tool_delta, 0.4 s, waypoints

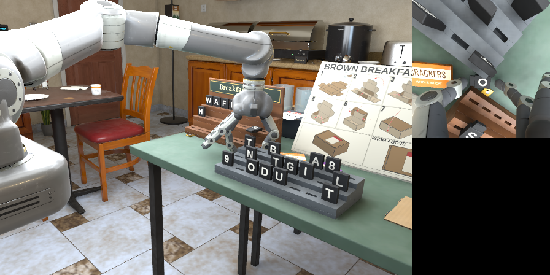R 129 316 923, -2 100 0, -99 -2 14, 60, tips 0 -43 176, 30 125 157, 0 41 178, -30 125 157. Base. Camera 340, 0 29 96, 100 -1 0

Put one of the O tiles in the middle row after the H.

R499500501500500500489t500506500i500500500m500494499r500499500
